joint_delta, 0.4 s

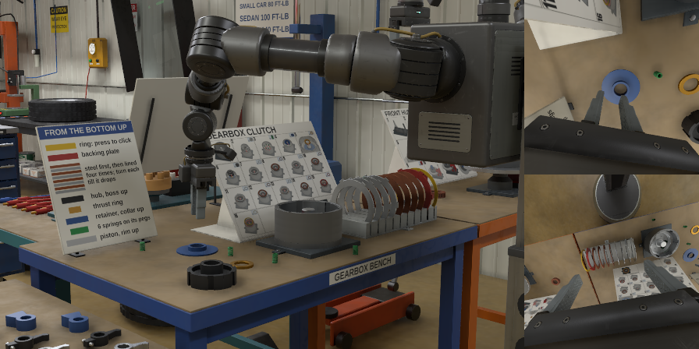R joints 163 20 -124 123 -47 55 -166, 356 -149 1272, 0 0 -100, 0 100 0, 110. L joints 100 35 -123 83 -60 9 27, 600 336 910, 7 -2 -100, -92 38 -7, 28. Torso joints 762. Camera -720 1420 1268, 71 -69 -16, -70 -71 0

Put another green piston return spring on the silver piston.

R499500500501501498501500 L452485473265533582498500 T501
